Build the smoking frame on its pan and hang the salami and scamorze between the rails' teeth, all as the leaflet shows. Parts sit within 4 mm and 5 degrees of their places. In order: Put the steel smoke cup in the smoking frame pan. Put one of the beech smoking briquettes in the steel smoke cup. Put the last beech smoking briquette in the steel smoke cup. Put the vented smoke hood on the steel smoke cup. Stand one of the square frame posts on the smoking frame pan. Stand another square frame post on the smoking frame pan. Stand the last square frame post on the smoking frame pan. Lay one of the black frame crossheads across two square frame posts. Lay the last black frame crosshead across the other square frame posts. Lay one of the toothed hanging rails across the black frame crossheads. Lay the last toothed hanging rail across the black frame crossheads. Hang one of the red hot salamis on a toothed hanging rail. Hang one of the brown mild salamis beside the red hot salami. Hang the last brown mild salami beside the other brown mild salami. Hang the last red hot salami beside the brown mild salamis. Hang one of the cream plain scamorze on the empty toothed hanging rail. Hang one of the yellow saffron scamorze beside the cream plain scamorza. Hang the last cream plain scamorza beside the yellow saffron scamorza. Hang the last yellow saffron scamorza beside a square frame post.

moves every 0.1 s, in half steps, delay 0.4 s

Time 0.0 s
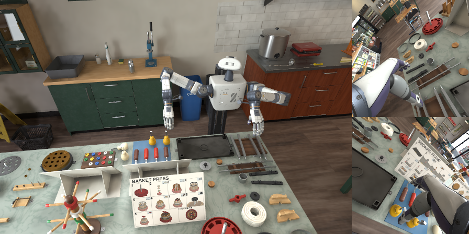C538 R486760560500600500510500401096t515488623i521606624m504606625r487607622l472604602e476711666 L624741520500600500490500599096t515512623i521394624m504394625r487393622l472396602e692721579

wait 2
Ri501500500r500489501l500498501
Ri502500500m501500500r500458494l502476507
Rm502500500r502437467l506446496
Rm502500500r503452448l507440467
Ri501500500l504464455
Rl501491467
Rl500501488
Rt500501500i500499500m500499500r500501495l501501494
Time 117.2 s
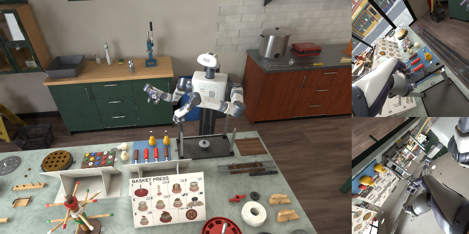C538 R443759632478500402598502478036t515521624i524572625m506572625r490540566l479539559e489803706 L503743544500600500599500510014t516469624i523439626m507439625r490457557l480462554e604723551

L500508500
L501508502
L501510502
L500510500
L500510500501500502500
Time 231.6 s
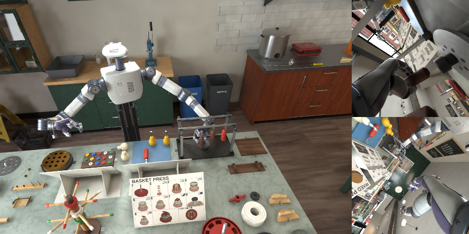C538 R344714487572501430570499572050t515514624i524579625m506579625r490540566l479539560e279751570 L541778529509500400600499509028t514475624i523432625m506432625r490457556l478458551e513746637

L499474503
hold
hold
hold
hold
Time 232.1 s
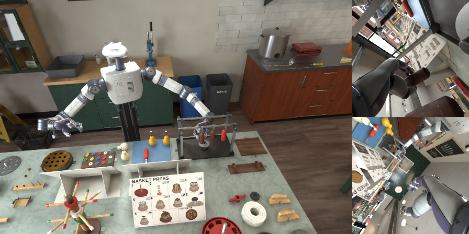C538 R344714487572501430570499572050t515514624i524579625m506579625r490540566l479539560e279751570 L542768529510500401599500510028t514475624i523432625m506432625r490457556l478458551e516743642

hold
L497498499
hold
L499500498
hold
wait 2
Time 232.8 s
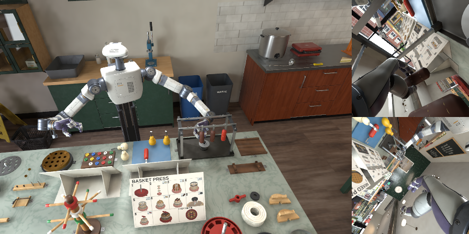C538 R344714487572501430570499572050t515514624i524579625m506579625r490540566l479539560e279751570 L541766529510500401599500510028t514475624i523432625m506432625r490457556l478458551e516742643

Li499513497m499512496l501501502
hold
Ll501502502
Ll501502502
hold
Ll502501501
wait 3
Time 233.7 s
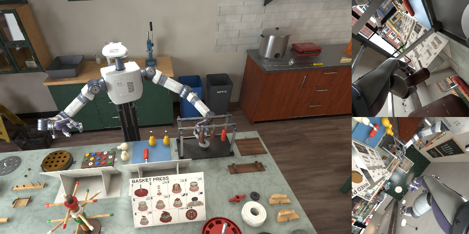C538 R344714487572501430570499572050t515514624i524579625m506579625r490540566l479539560e279751570 L541766529510500401599500510028t514475624i524432625m506432625r490457556l479461553e516742643

L499500512501500502500
L496500526502500504500
L496500535502500505500
L497502532
L499504522
L499508513501500502500
L498510505
L499512503
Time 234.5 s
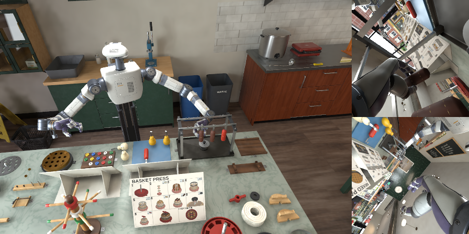C538 R344714487572501430570500572050t515514624i524579625m506579625r490540566l479539560e279751570 L541767534510501401599502510028t514475624i524432625m506432625r490457556l480462554e517742647

L500514500
L500514500
L499514498
L499514498
L499510498
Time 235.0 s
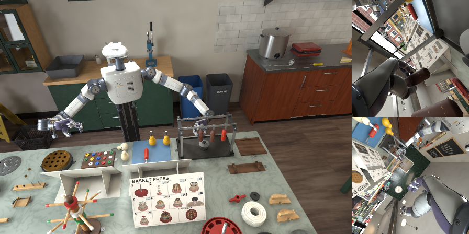C538 R344714487572501430570499572050t515514624i524579625m506579625r490540566l479539560e279751570 L541769536510502401599503510028t514475624i524432625m506432625r490457556l480462554e517743650

hold
L500502500
hold
hold
hold
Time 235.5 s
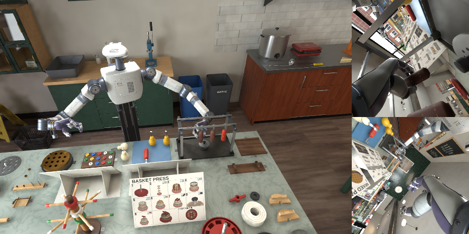C538 R344714487572501430570499572050t515514624i524579625m506579625r490540566l479539560e279751570 L541772536510502401599503510028t514475624i524432625m506432625r490457556l480462554e516744649

Lt501487497i499506498m500506498l500500501
Lt500499500i500501500m500501500l500500501
Lt500502500i500498500m500498500l501500500
Lt500504500i500496500m500496500l501500500
Lt500509500i500489500m500489500r500501502l500500501
Lt501509500i500490500r500502505l500500503
Lt501505500i500494500m500495500r500501504
Lr500503504l500500502
Lr500502504l500500502
